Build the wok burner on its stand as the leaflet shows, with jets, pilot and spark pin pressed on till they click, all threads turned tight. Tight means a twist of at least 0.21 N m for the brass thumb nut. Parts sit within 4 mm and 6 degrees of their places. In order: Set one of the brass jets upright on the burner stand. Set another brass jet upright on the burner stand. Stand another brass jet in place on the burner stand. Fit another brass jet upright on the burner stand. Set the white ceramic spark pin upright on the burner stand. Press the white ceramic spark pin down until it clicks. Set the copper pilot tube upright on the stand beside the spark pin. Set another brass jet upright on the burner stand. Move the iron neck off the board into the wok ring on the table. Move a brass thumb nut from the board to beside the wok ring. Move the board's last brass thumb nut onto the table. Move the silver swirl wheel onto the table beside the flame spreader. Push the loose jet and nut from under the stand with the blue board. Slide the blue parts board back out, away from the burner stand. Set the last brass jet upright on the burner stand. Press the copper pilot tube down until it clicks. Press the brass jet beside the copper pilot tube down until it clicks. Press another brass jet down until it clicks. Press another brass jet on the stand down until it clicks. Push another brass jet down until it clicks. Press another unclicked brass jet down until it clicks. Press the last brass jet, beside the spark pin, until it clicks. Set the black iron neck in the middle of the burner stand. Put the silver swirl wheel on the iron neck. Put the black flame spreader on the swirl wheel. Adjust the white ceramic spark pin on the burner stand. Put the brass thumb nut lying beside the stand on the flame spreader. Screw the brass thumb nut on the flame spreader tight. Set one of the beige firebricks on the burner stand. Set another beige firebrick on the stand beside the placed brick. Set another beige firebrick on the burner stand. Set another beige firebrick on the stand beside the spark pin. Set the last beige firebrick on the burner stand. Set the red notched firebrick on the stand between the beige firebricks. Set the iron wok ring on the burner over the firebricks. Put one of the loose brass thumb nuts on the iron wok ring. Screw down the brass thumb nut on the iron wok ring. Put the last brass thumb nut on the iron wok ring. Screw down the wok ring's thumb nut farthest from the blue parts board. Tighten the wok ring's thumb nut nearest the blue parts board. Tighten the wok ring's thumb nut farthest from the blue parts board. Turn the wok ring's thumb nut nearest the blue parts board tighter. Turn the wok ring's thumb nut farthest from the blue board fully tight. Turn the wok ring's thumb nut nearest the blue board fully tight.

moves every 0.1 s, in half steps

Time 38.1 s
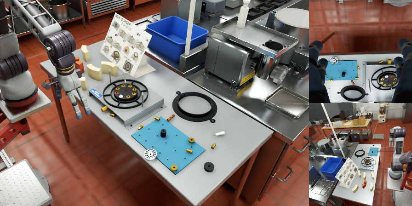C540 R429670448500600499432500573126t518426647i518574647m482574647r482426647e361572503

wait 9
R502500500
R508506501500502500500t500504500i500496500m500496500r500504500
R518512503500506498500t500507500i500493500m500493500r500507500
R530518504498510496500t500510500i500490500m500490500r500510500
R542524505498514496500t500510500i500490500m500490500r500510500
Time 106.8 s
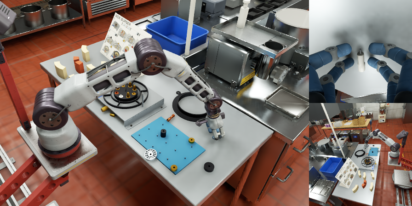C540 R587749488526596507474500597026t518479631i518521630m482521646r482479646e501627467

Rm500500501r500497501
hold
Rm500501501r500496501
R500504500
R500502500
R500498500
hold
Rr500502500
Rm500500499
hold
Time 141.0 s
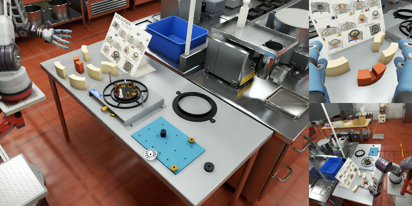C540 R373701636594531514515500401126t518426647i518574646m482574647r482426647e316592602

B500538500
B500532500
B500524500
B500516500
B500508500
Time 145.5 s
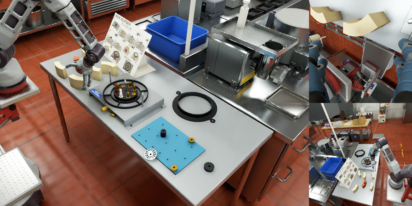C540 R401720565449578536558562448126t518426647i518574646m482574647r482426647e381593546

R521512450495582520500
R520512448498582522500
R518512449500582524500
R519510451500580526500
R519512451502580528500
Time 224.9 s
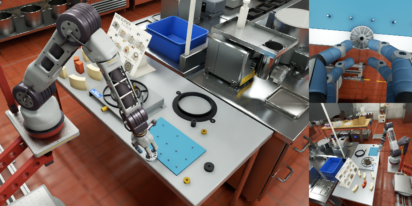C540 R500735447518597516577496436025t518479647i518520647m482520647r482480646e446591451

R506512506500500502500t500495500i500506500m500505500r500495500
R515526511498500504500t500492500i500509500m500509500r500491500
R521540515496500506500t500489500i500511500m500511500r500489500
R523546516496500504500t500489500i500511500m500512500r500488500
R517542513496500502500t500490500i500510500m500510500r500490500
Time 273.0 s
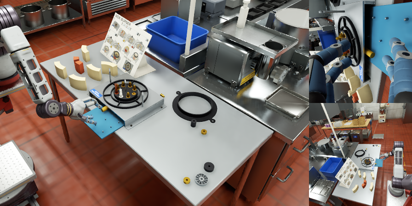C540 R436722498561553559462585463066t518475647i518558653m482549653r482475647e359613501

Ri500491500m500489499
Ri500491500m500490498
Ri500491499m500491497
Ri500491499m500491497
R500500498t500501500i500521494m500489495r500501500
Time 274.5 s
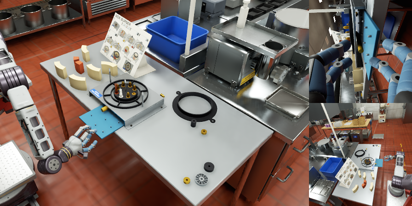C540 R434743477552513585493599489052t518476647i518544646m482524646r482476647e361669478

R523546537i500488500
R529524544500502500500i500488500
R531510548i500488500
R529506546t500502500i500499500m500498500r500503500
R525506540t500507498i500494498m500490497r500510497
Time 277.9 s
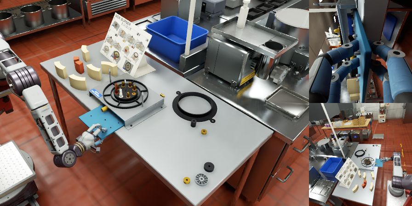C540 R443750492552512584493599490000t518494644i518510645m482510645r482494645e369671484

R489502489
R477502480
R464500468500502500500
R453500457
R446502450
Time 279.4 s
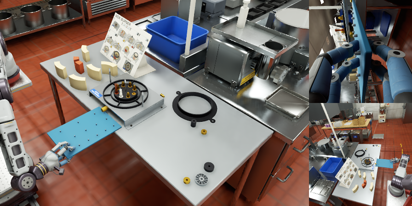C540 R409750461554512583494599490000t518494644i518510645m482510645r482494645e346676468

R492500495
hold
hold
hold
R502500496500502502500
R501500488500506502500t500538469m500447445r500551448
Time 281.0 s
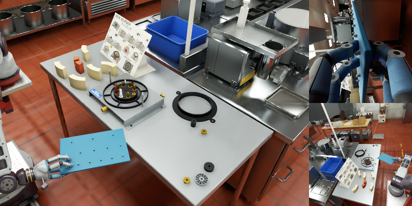C540 R415750438588512545489599495000t518494644i518510645m482510645r482494645e337669464

R515500483500520500500
R509500489500512500500
R504498496500506500500
Ri500447444r500550449
hold
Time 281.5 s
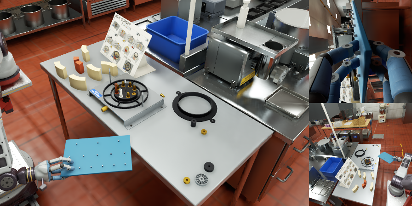C540 R417751435593512536489599496000t518494644i518510645m482510645r482494645e338668465

hold
R506498502500504500500
R512498503500506502500
R523500506500510502500
R533500508500514502500
R545500513500520500500
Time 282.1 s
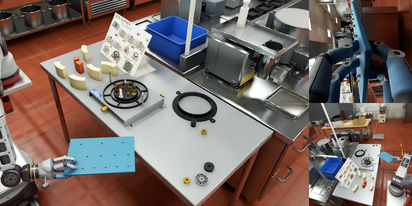C540 R422751436595513530488599496000t518494644i518510645m482510645r482494645e341665466

R555496514500524498500
R570496519500528500500
R578498523500530500500
R580500526500530500500
R580500528500528500500
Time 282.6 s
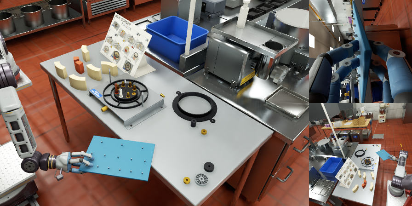C540 R440750441599512506488599499000t518494644i518510645m482510645r482494645e354660474

R580500528500528502500
R580500528500526502500
R580500530500524500500i500447443m500447445r500550451
R578502533500524500500
R572502531502522502500
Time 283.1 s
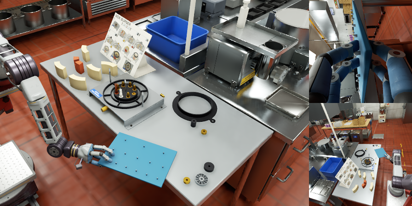C540 R461750448598513483488599502000t518494644i518510645m482510645r482493645e371658488

R564500526502520500500
R554500520500516500500
R541502517500512500500
R527502512500508500500
R517502507
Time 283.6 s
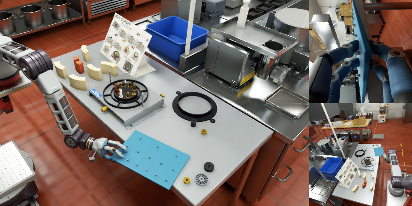C540 R474750453595512471488599504000t518494644i518510645m482510645r482493645e381659498

R508502503500502500500
hold
R502502500
hold
Rt500527483i500451459m500452460r500539471
Rt500511495i500480491m500481491r500517492
Rt500500499i500500501m500500501r500501500
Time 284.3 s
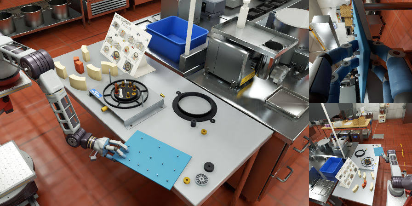C540 R475751454595512470488599503002t518492645i518510646m482510645r482492646e381660499

Rt500500499i500501500m500501500r500501499
Rr500501499
Rt500501499i500500499m500500499r500501499
Rt500499499i500502499m500502499r500499499
Rt500493500i500507500m500507500r500492500
Rt500487501i500512500m500512500r500486500
Rt500485502i500513501m500513501r500484501
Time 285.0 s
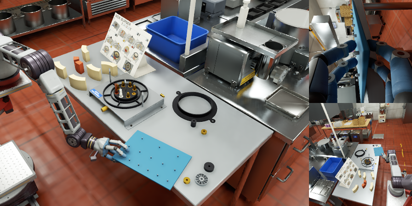C540 R475751454595512470488599504018t518484645i518517646m482518646r482484646e381660499

Rt500487501i500513501m500513501r500486501
R490498503t500489501i500512501m500512501r500488501
R476496508t500489500i500512500m500512500r500489500
R453494515t500489500i500512500m500512500r500489500
R429490523t500488500i500512500m500512500r500488500
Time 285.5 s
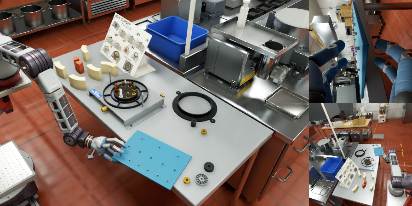C540 R470750455595512470488599504056t518464647i518536647m482536646r482465647e380657498

R425468523t500489500i500512500m500512500r500488500
R441440518t500489500i500512500m500512500r500488500
R463414511t500489500i500512500m500512500r500488500
R480400505t500489500i500512500m500512500r500488500
R490412505t500488500i500512500m500512500r500488500
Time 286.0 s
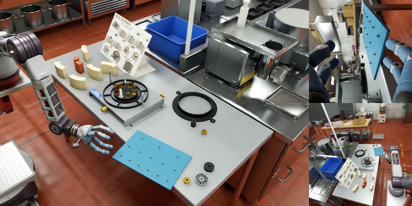C540 R456733460595512470488599504091t518447647i518554647m482554647r482447647e373637498

R494438502t500489500i500512500m500512500r500488500
R498468502t500489500i500511500m500512500r500488500
R500486500t500489500i500511500m500510500r500489500
Rt500493501i500509500m500509500r500491500
Rr500494500
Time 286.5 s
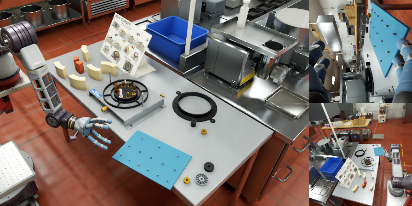C540 R455724460595512470488599504126t518429647i518572647m482572647r482429647e371629500

Rt500499500i500502500
Rt500497499
B500497500
B500491500
B501482500
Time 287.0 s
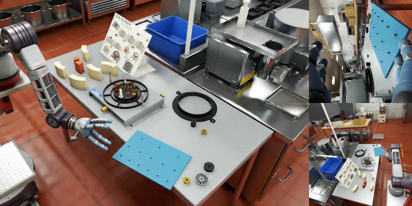C540 R456724459595512470488599504126t518426646i518574647m482574647r482426647e372629499

B501474500
B500465500
Rt500501500 B500457500
B501450500
B501445500
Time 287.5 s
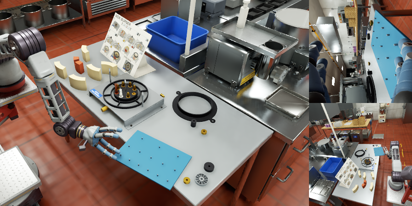C540 R470724445595512470488599504126t518426646i518574647m482574647r482426647e385629485

B501440500
B501435500
B500432500
B500430500
B501429501
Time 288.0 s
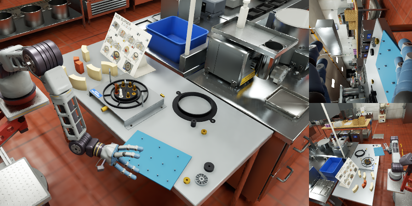C540 R491724422595512470488599504126t518426646i518574647m482574647r482426647e409629459

B502429501
B501430500
B500433500
B501436500
B501440500
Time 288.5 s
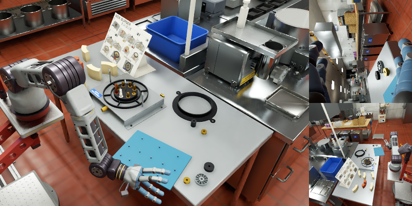C540 R519724393595512470488599504126t518426646i518574647m482574647r482426647e434629432

B500446500
B500452500
B501460500
B501467500
B500475500
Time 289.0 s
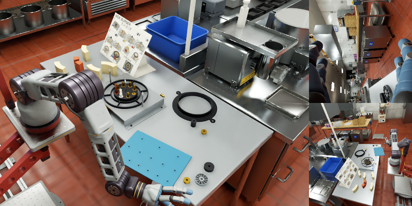C540 R535724375595512470488599504126t518426646i518574647m482574647r482426647e451629415

B500484500
B500493500
hold
hold
hold
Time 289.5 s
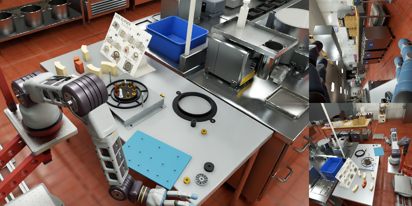C540 R538724371595512470488599504126t518426646i518574647m482574647r482426647e454629411

hold
R492502507498492504500
R483502515497482510500
R470502528491466519500
R459506541484452527500
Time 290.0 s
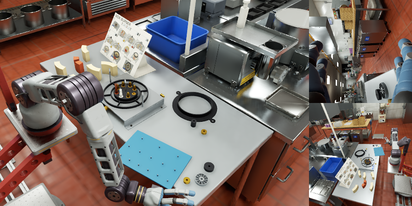C540 R535725375597518483481598498126t518426646i518574647m482574647r482426647e449626409

R449508546476442532500
R446510552468436534500
R446508552464434535500
R449506550460434533500
R453506547458434531500
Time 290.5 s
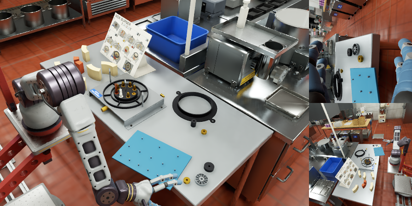C540 R522728388587544521466585460126t518426646i518574647m482574647r482426647e439615407

R457506547456434529500
R459508545454436525500
R461506543454436523500
R463506545454436523500
R463506545454434523500
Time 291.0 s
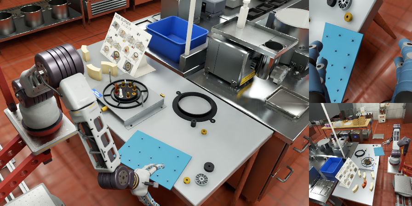C540 R508730402550578538491548413126t518426646i518574647m482574647r482426647e438606417

R463506545455434521500
R463506545457434519500
R463506545459432519500
R465506545459432517500
R463508545461430515500
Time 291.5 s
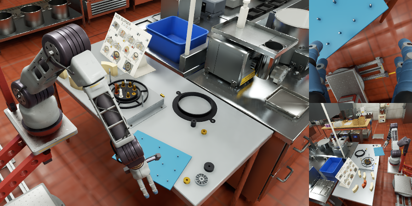C540 R498733413516596523543513411126t518426646i518574647m482574647r482426647e441598431

R463508545465428514500
R465510541469432512500
R468516536473438510500
R480524523482460507500
R491530511492482505500
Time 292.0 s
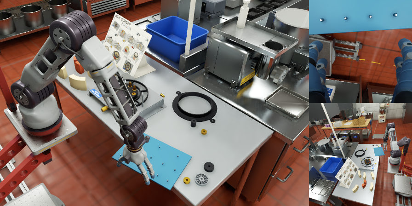C540 R489737422501600500584500446126t518426646i518574647m482574647r482426647e444594443

R496520502
hold
hold
R500502500
hold
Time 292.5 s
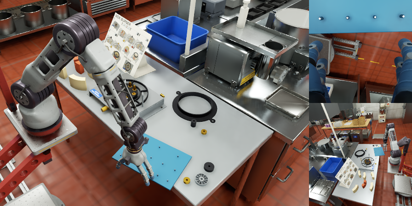C540 R488739422500600500585500448126t518426646i518574647m482574647r482426647e445596443

R500510498
R500520496
R500534494
R500540494
R504534506
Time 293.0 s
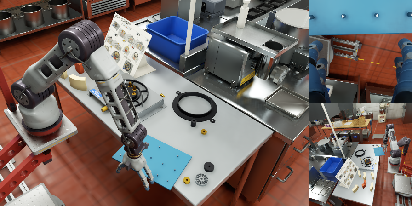C540 R488746421500600500585500448126t518426646i518574647m482574647r482426647e449600440

R511520519502502498500
R519508537500508500500
R522502551500514500500
R524500560500516500500
R524500562500516500500
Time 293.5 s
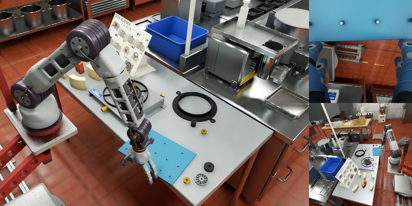C540 R493748433500600500580500440126t518426646i518574647m482574647r482426647e453602446

R527500564500516500500
R526500562500518500500
R524500558500516500500i500500499
R524500552500514500500t501500501
R517500541502510500500
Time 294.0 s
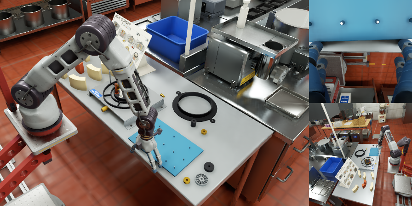C540 R500748448499600500571500429126t518426647i518574646m482574647r482426647e457602457

R512500527502506498500
R505500512500504498500t501500500
hold
hold
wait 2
R500502500
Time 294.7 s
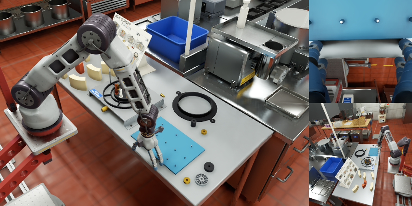C540 R501748451500600500569500428126t519426647i518574646m482574647r482426647e458602459

Rt500500499
hold
hold
R494490494
R489478491
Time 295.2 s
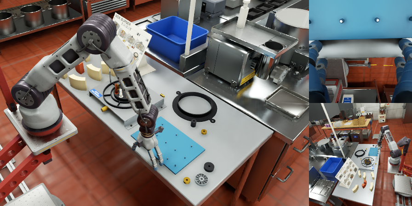C540 R500748450500600500569500428126t519426646i518574646m482574647r482426647e457602459

R491466491
R494466494
R496478498
hold
hold
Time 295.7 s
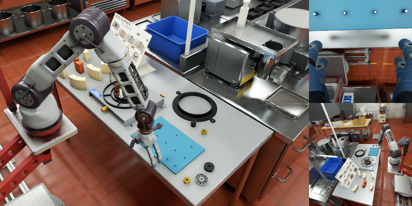C540 R499741449500600500569500428126t519426646i518574646m482574647r482426647e453597459

hold
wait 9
R503498508500488500500t500505501i500495501m500496500r500504500
R505496520498474500500t500508501i500492501m500493500r500507500
R509492539494454498500t500511500i500489500m500490499r500510499
R512490555492436499500t500510500i500489500m500490500r500510500
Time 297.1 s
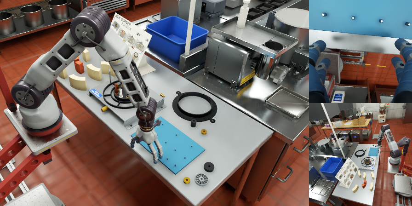C540 R500741453501600498581498442116t519434647i518566647m482567647r482433647e453597462

R515490567490422499500t500508499i500489499m500490499r500510499
R515490571490418501500t500506500i500490500m500490500r500510500
R515488571488416503500t500505500i500489500m500489500r500511500
R515488571488416503500t500506500i500489500m500489500r500511500
R515490571488416505500t500507500i500488497m500488498r500512498
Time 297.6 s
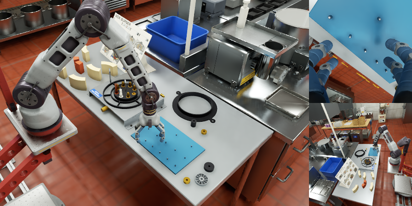C540 R504738472504599490599497514089t519445647i518549647m482551647r482449647e452595476

R515490571488416507500t500508500i500488492m500488494r500512494
R515490571487418509500t500508500i500489488m500489490r500511490
R515490571487418509500t500508497i500490487m500490486r500510486
R515490571485418511500t500508494i500490491m500490489r500510489
R515488571485418513500t500509491i500490496m500490494r500510494
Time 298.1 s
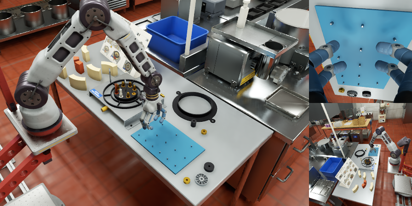C540 R508735491508598481561510579057t519458644i518531632m482532633r482468633e451596490

R515488571485418513500t500509488i500490499m500490498r500510498
R515490569485418515500t500510490i500494500m500495500r500505500
R515490571483418517500t500509494i500496500m500495500r500505500
R515490571481418517500t500507498m500496500r500503500
R515490571481418519500t500506499m500497500r500503500
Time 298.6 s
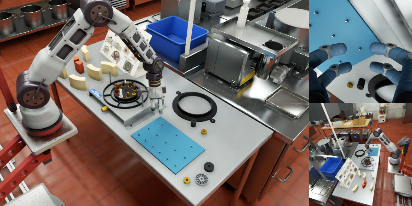C540 R512732509511596473487529595033t519472631i518522631m482523631r482477631e450599503

R515490571481420521500t500505500
R517490571481422521500t500504499i500498499m500499499r500501499
R519490569482422523500t500506498i500493497m500493497r500506497
R519492569480420525500t500502500i500500499m500499500r500501500
R517496571480420527500i500502501m500501501r500499501
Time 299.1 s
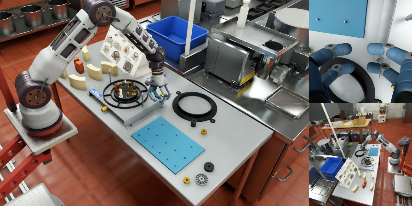C540 R517729528514592465422533554022t519480630i518518629m482518629r482482629e450605516

R515500571478422528500
R515502571478424528500
R513504571478424530500
R511506571478424532500
R511508571476424532500
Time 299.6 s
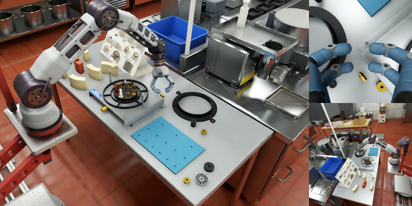C540 R520729547518589457402511483026t519479631i518521631m482521631r482479631e451616529

R513510571476426534500
R513514567476430534500
R512518559478438530500
R509526537487460519500
R503532516495482510500
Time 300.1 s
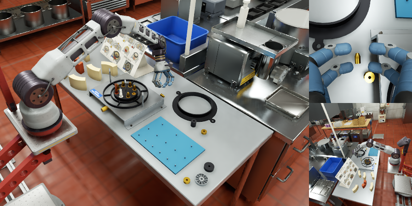C540 R523733562521585451427480435026t519479631i518521631m482521631r482479631e452630540

R500522504
R500510502500498500500
hold
hold
Rm500489504r500511504
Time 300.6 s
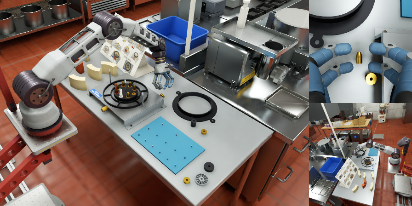C540 R524736563521585451430477432026t519479631i518521631m482520631r482479631e453632541

hold
Rm500489504r500511504
Rm500488503r500512503
Rm500488502r500512502
Rm500491503r500510503
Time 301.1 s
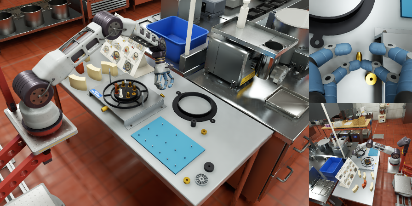C540 R524736563521585451430478432026t519479631i518521631m482506638r482493638e453632541

Rm500496504r500504504
Rm500499505r500501505
Rm500501505r500498505
Rm500501503
hold
hold
